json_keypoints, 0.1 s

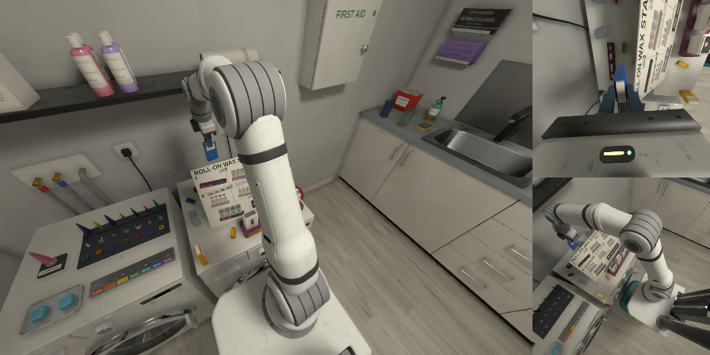R 656 39 369, 20 1 -98, -98 -7 -20, 21. Base. Camera -4 112 787, 62 -32 -71, -46 -89 0
{"arm": {"points": [632.3, 37.6, 486.8, 676.1, 40.3, 373.2, 635.7, 37.3, 365.1]}, "base": [0.0, 0.0, 0.000]}

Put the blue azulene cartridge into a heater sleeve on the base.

{"arm": {"points": [599.5, 2.9, 502.9, 631.7, 3.2, 386.8, 611.7, 2.4, 383.1]}}
